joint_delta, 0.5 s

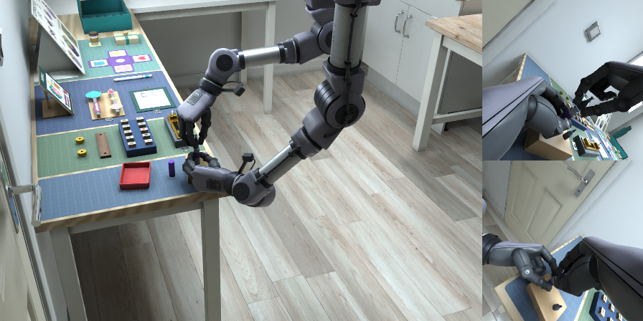R joints -29 -5 113 -163 53 142, 296 -81 120, 0 0 -100, 89 46 0, 7, tips 15 36 125, 21 58 126, 5 58 126, -11 40 66, -27 38 59. L joints -11 -9 56 119 -56 -58, 298 -78 75, 14 -99 0, -99 -14 0, 10, tips 15 -34 124, 21 -59 125, 5 -59 124, -12 -43 55, -28 -40 51. Torso joints 707. Base. Camera 444 1184 854, -18 -83 -53, -98 21 1

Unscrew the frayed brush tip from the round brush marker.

R555556450644598286493t502515494i499491497m500492496r500500496l500500497 L501501498501500500490t503471487i499515494m500511495r500500500l500500500
